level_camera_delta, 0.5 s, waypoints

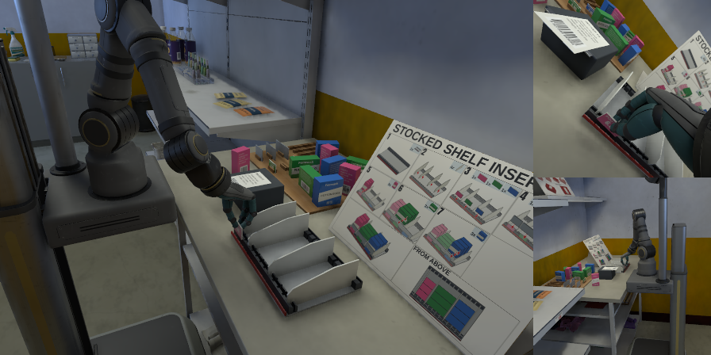R -50 431 651, -1 100 1, 90 0 43, 0, tips 13 32 104, 18 44 105, 4 45 105. Base. Camera 495, 1 44 90, 100 -3 0

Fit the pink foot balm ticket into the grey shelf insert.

R501507499499497498500t500504499i500496499m499499500
